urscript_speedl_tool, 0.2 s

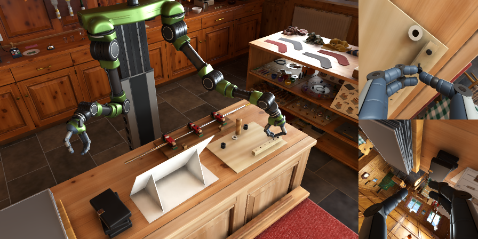R -508 821 947, 16 55 -82, 61 60 52, 41, tips 0 -30 145, 12 29 147, -12 29 147. L 482 1034 1241, 0 100 0, 90 0 -44, 1, tips 0 10 130, 12 -9 131, -12 -7 130. Base. Camera 1967, -3 58 81, 100 6 0

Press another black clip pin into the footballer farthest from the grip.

speedl(in_tool([0.000, 0.000, 0.000, 0.00, 0.00, 0.00]), a=5) # right
rq_move(171) # right
set_thumb([0.000, 0.000, 0.000]) # right
set_index([0.000, 0.000, 0.000]) # right
set_middle([0.000, 0.000, 0.000]) # right
speedl(in_tool([-0.063, -0.124, -0.031, -0.16, -0.03, -0.03]), a=5) # left
rq_move(255) # left
set_thumb([0.000, 0.000, 0.000]) # left
set_index([0.000, 0.000, 0.000]) # left
set_middle([0.000, 0.000, 0.000]) # left
set_base([0.000, 0.000, 0.00])
